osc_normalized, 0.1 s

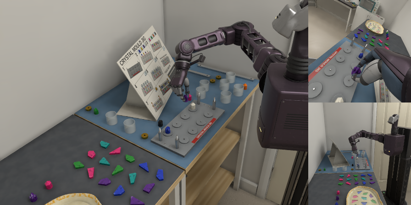R 381 -222 107, -27 13 -95, 44 90 0, 7, tips 13 24 104, 13 51 106, 5 38 53, -9 36 47, -18 35 43. Base. Camera 283 747 759, 19 -80 -57, -98 -19 -6

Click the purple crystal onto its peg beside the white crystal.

[-0.003, 0.009, -0.043, 0.000, 0.000, 0.000, 1.00, 0.000, 0.000, 0.000, 0.000, 0.000, 0.000, 0.000, 0.000, 0.000, 0.000, 0.000, 0.000, 0.000, 0.000, 0.000, 0.000, 0.000, 0.000]
